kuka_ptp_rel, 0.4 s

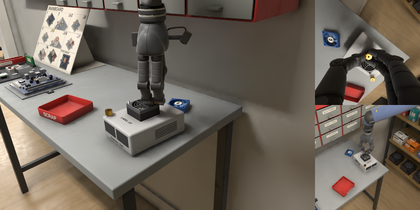R joints -28 134 2 108 -47 26 -58, 659 -595 874, 1 1 -100, -99 -15 -1, 5, tips 0 -15 177, 15 12 178, -15 13 179. Torso joints 537. Base. Camera 96 -845 1140, 83 36 -43, 38 -92 -5

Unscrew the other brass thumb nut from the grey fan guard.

PTP_REL {A1 -0.04, A2 5.09, A3 -5.06, A4 0.60, A5 7.38, A6 1.74, A7 -40.75}
GRIP(0.0)
SET_thumb({thumb_x 0.0, thumb_y -5.6, thumb_z 3.3})
SET_index({index_x 0.0, index_y 1.9, index_z 1.9})
SET_middle({middle_x 0.0, middle_y 2.1, middle_z 0.0})
